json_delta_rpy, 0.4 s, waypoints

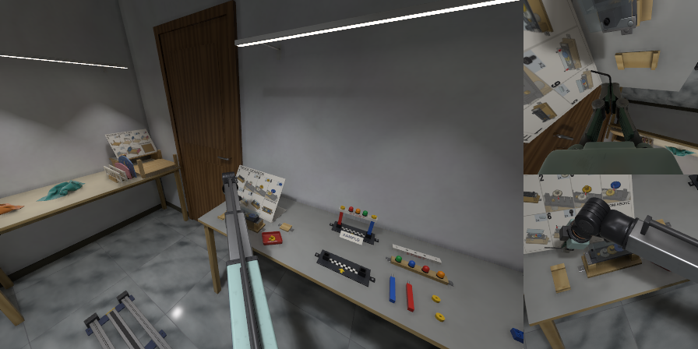R 744 -681 137, 33 -35 -88, 22 93 -29, 2. Camera 5 92 771, 49 -77 -40, -84 -54 0

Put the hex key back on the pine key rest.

{"arm": {"position": {"x": 8.4, "y": 5.4, "z": -40.0}, "rotation": {"roll": -3.7, "pitch": 11.8, "yaw": 53.8}, "grip": 0.00}}
